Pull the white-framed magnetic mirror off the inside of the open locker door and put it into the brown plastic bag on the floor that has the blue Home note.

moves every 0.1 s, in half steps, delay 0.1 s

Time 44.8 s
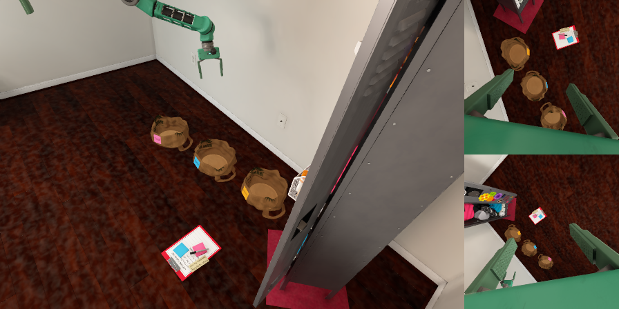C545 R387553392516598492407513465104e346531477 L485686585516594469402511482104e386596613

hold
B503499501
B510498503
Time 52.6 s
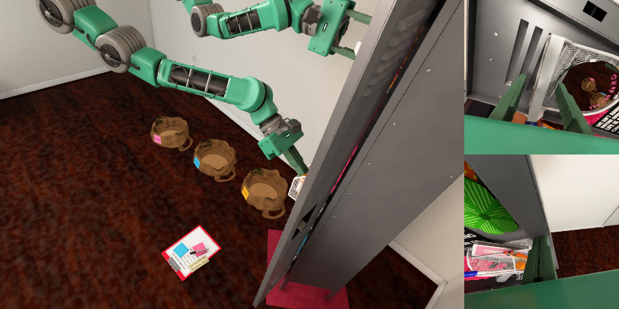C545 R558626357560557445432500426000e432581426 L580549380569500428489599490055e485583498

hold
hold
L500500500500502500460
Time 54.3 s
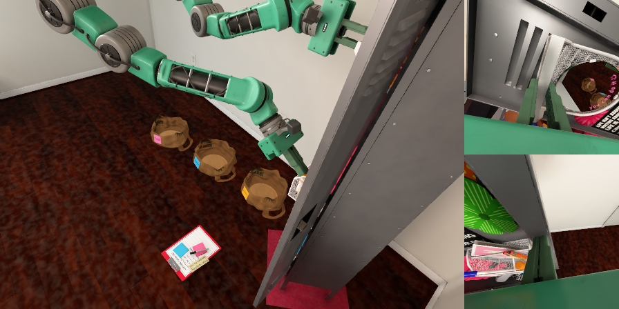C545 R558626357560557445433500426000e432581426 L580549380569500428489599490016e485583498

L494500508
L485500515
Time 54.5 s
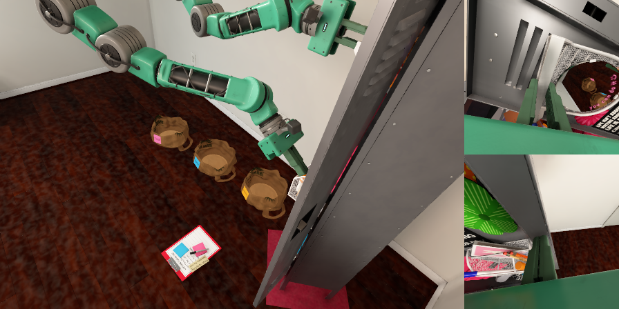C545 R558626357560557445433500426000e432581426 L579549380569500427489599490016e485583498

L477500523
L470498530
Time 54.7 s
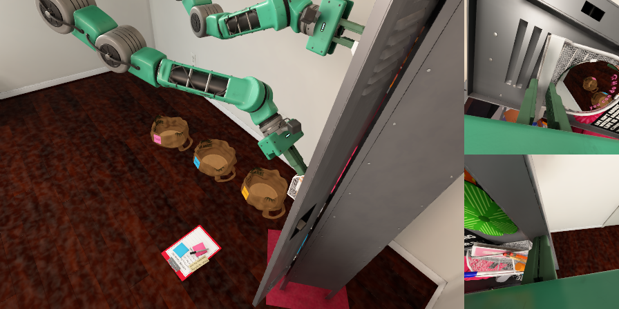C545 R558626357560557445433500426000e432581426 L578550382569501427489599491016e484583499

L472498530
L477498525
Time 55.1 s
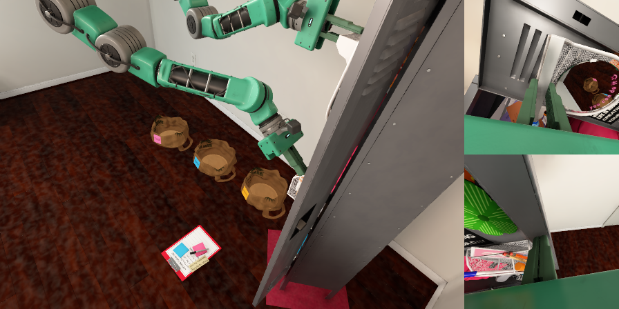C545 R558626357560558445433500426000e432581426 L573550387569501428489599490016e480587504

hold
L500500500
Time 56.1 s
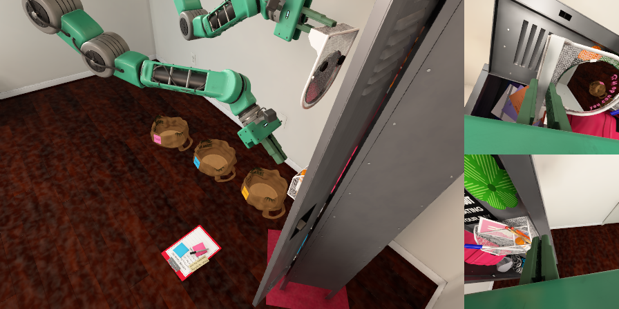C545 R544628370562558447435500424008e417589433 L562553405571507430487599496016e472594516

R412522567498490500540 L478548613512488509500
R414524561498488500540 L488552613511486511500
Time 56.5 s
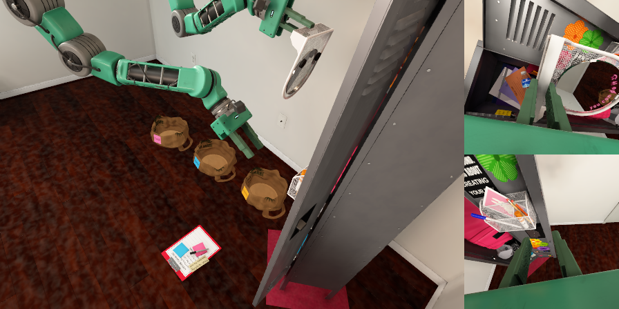C545 R526632383566557451441500420043e397594441 L558563426575517436480598503016e462597531

R433520544500488500540 L506564614511482513500
R448518535500490500540 L510566611511482513500
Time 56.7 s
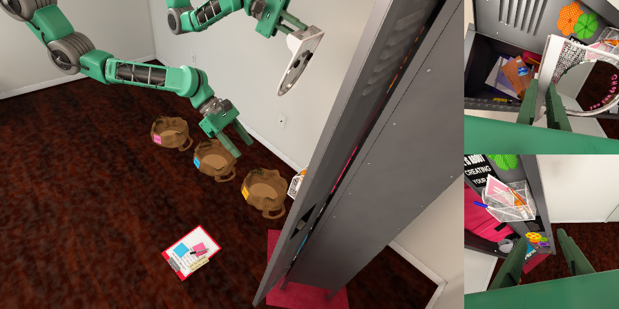C545 R519634388568557454444500417061e387595444 L557568437577522441477597506016e456598538

R460514526500494500539 L514568611511482513500
R477508517 L516568611511480513500
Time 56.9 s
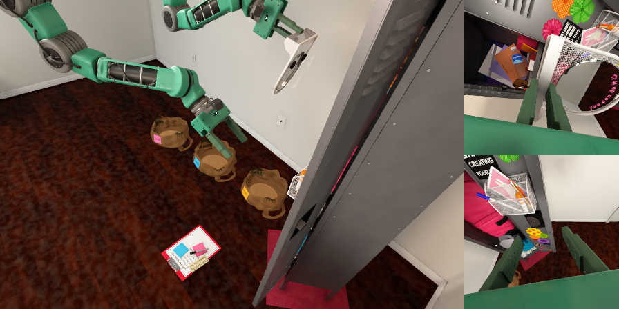C545 R514636391569557456447500415079e381595446 L558575448580528446472596508016e451597544

L516568611511480513500
R500500500 L512568611509480513500
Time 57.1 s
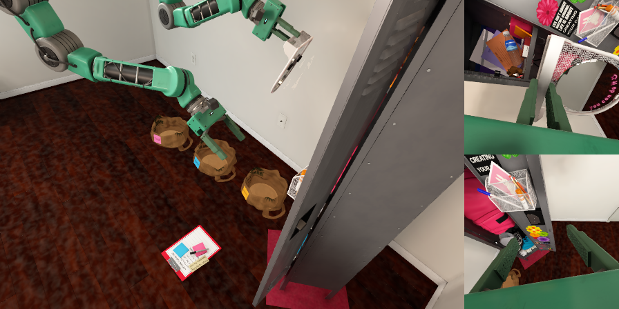C545 R512636393569557457447500415097e377594447 L559581459582533452467594509016e446597549

L510570611509480513500
L504570612509478513500
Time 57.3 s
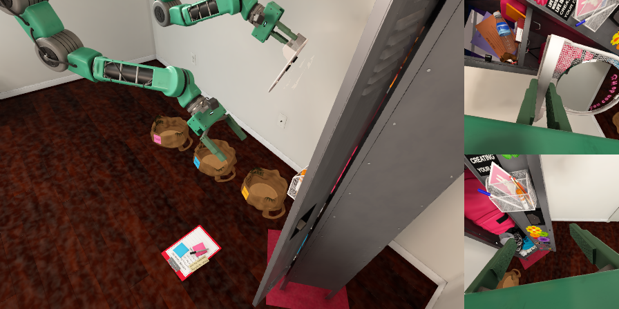C545 R512636393569557456447500415104e377594447 L561588469583538459463592510016e440595552

L502568612507476512500
L496568612507476510500
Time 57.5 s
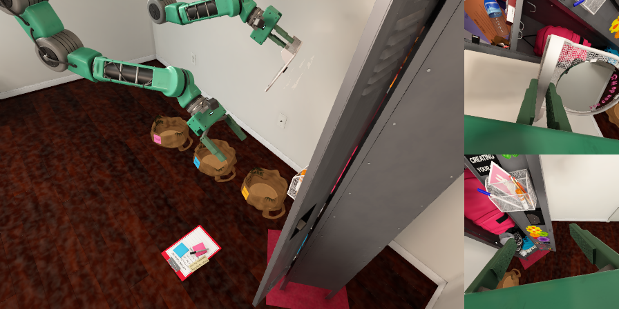C545 R512636393569557456447500415104e377594447 L561595480584543466458590510016e434594554

L492568610507476510500
L488570609505474510500
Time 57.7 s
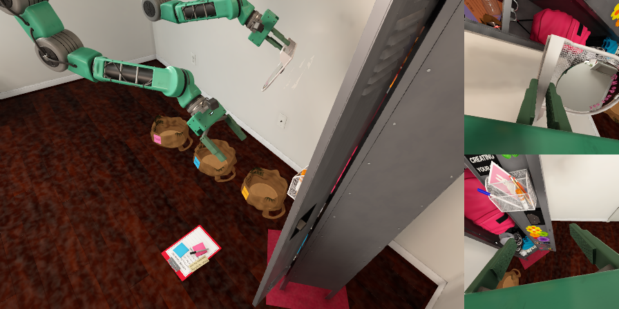C545 R512637393569557457447500415104e377594447 L560602491585546474454588508016e429592555

L484568607504474508500
Re500498500 L480568609504474508500e442486491
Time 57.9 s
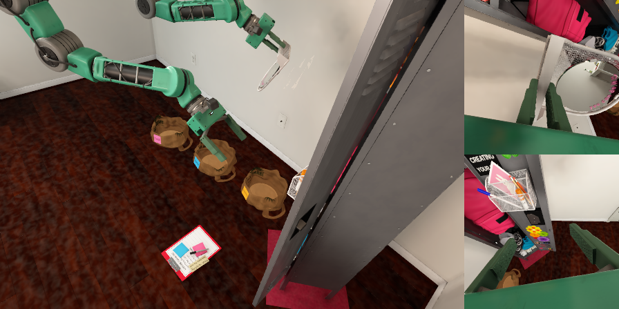C545 R512637393569557456447500415104e377594447 L559610504585550483450586505016e420588555

L476566609506472508500
L472566609504472508500
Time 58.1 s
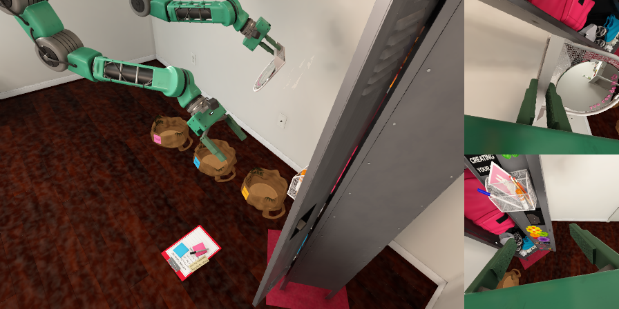C545 R512637393569557456447500415104e377594447 L557615512585552489448585502016e417587554

L468568606504470506500
L462566606502470506500
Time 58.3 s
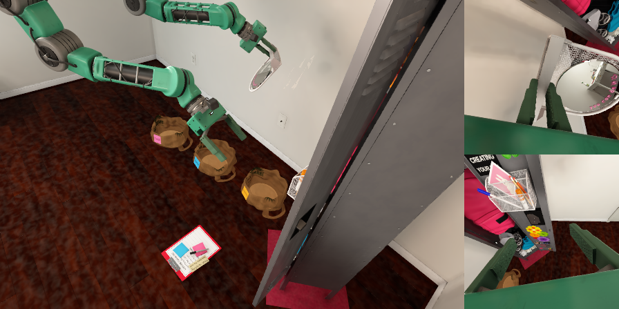C545 R512636393569557456447500415104e377594447 L554621523584554498445584498016e412586552

L460566604502470506500
L456566604500470504500
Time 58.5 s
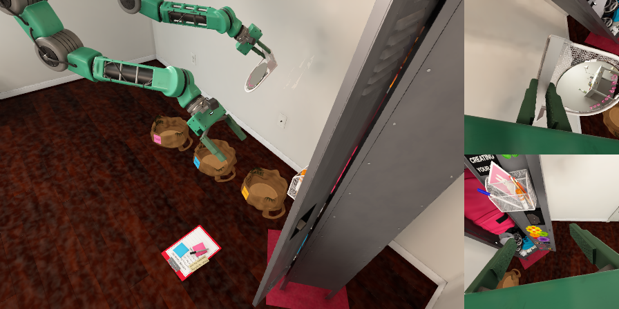C545 R512637393569557456447500415104e377594447 L550628533583556507444583493016e407583549

L452564601500468504500
L448564601500468504500
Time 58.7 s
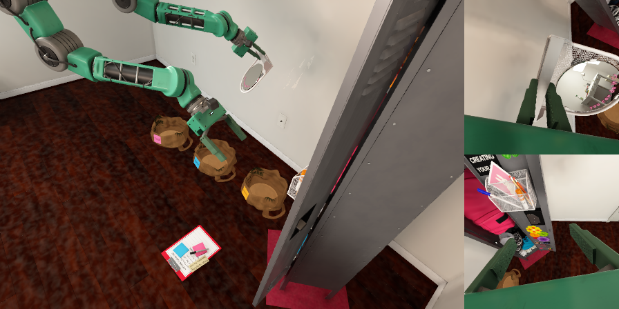C545 R512637393569557456447500415104e377594447 L546635543581557515444582487016e403581544

L448564601500468504500
L448564601500468502500
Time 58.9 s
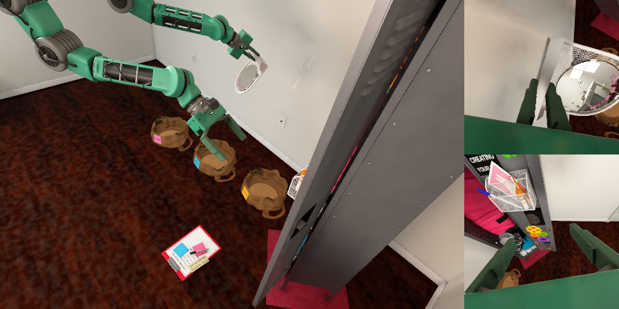C545 R512637393569557456447500415104e377594447 L541641553578558523445581481016e400580538

L446562599500468502500
L446562601500468504500
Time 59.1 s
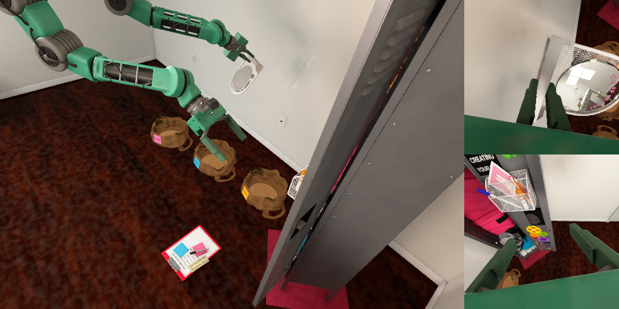C545 R512637393569557456447500415104e377594447 L536647562575559531447581475016e400579529

L446564601500468504500
L448562599500468504500
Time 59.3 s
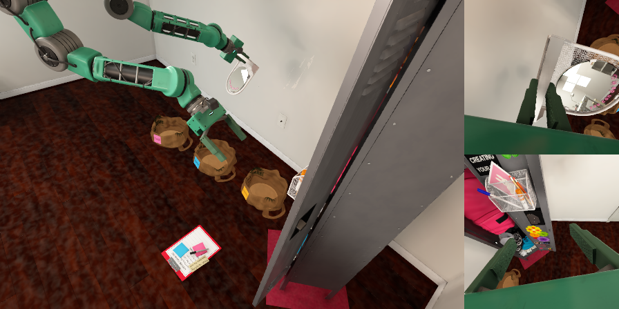C545 R512637393569557456447500415104e377594447 L530653572570560538448580469016e402579520

L449560593500468502500
L453552586500472502500
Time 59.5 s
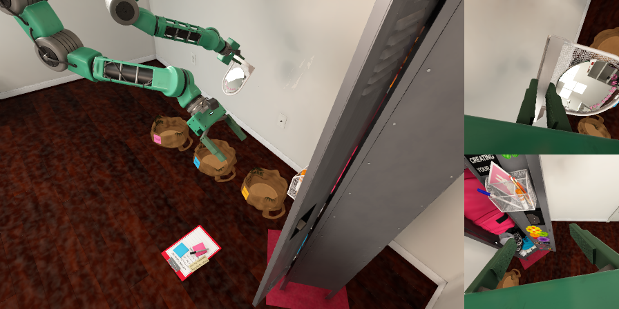C545 R512636393569557456447500415104e377594447 L525659581565561545451580464016e407581512

L460544574500476502500
L467534560500482502500
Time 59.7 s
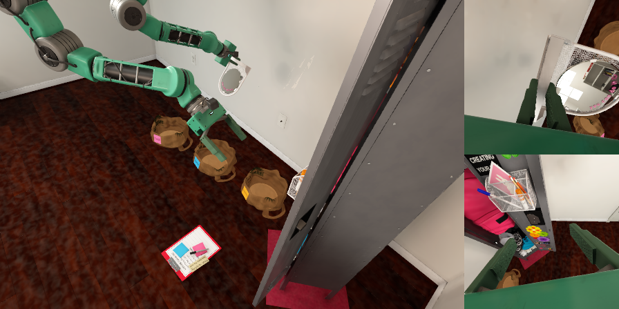C545 R512636393569557456447500415104e377594447 L521665589561561551454579460016e414583506

L473528547500484502500
L484516529
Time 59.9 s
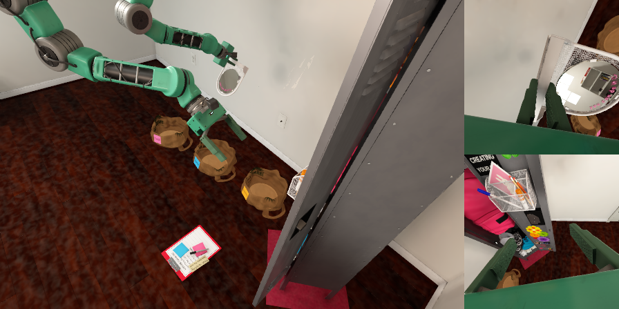C545 R512636393569557456447500415104e377594447 L518668594557561554456579457016e419585503

hold
hold
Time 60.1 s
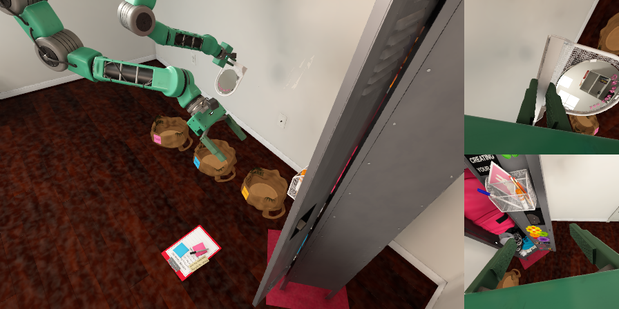C545 R512637393569557456447500415104e377594447 L516669597556561556457579456016e421586502

hold
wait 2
B497502499
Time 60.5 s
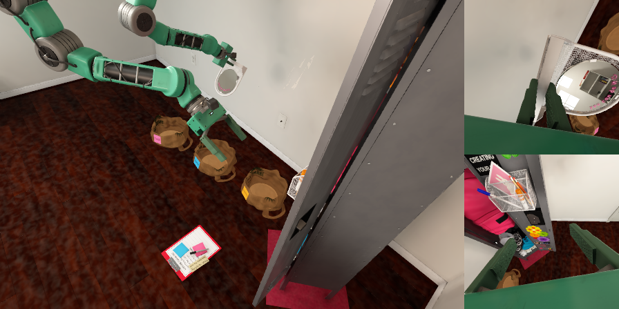C545 R512637393569557456447500415104e377594447 L516669597555562556457579456016e422587502

B489506497
B478511495
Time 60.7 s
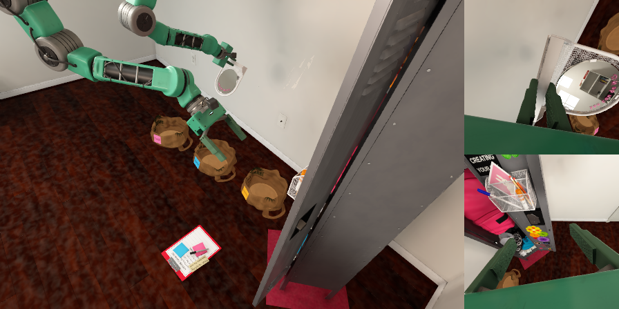C545 R512636393569557456447499415104e377594447 L516669597556562556457579456016e422587502

B467517493
B458523490
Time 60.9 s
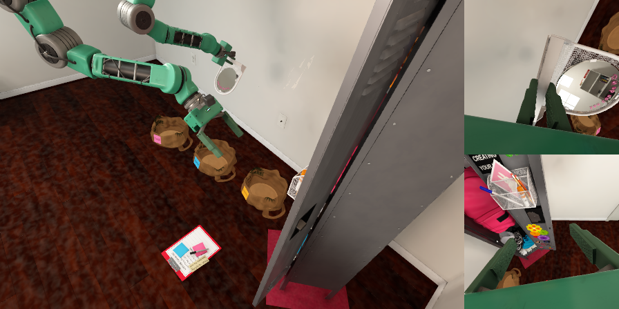C545 R508636398569557456446500416104e375594451 L515669602556562556457579456016e420587506

B450527488
B445530487
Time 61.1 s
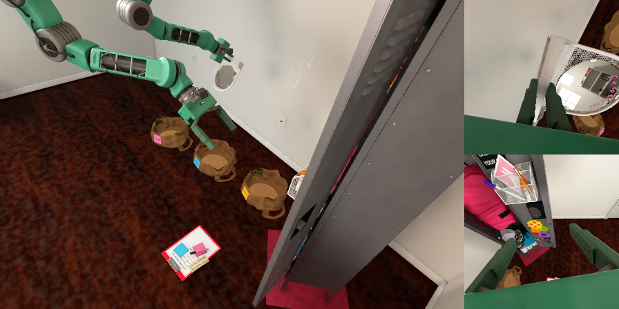C545 R502636406568557455445500417104e371594461 L512669610557561555456579457016e416587515

B443531486
B443531486
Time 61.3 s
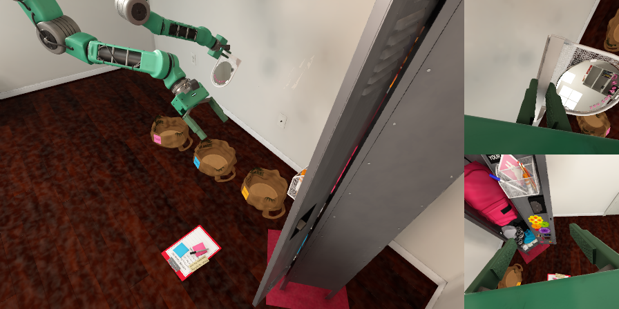C545 R495637418567558453443500418104e365594474 L509669621558562554455579458016e411587528

B446529487
B451526488
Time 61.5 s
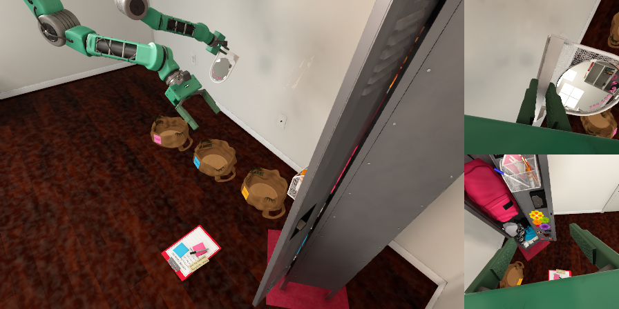C545 R488637429566557452441500419104e359594488 L506669632559561552455579459016e407587541

B459522490
B468518492
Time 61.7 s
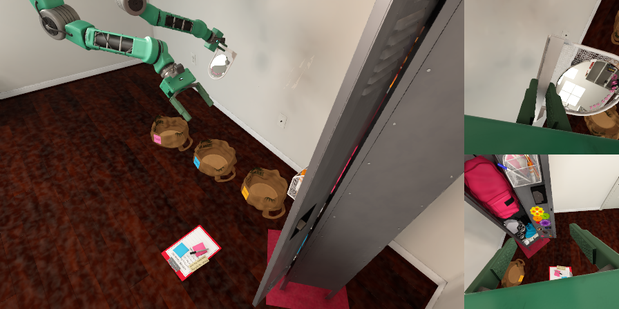C545 R482637439565558451440500420104e354594501 L504669642560561551454579460016e402587552

B477512495
B488506498
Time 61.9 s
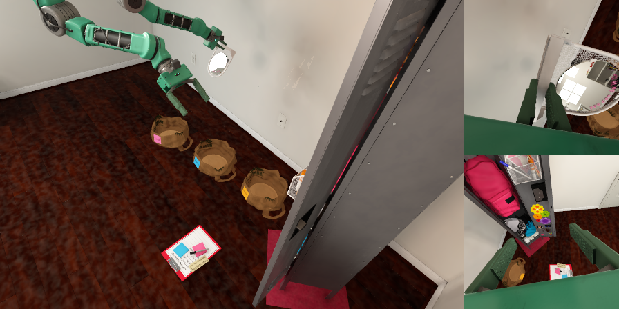C545 R479637445565557450439500421104e351594509 L502669647561561551453579460016e400587560

R500498496
L500500496
